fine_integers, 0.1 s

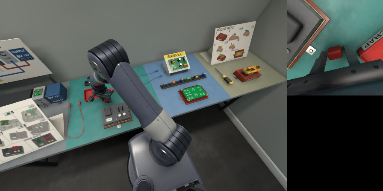R 488 266 24, 0 0 -100, 50 86 0, 48. Base. Head -17 57. Camera 8 134 732, 52 -16 -84, -30 -95 0
48753,26630,2438,-8164,-30324,37,4807,0,0,0,-3027,9936

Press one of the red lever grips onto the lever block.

48787,26568,2444,-8275,-30291,-53,807,2,-10,-3,-3021,9935
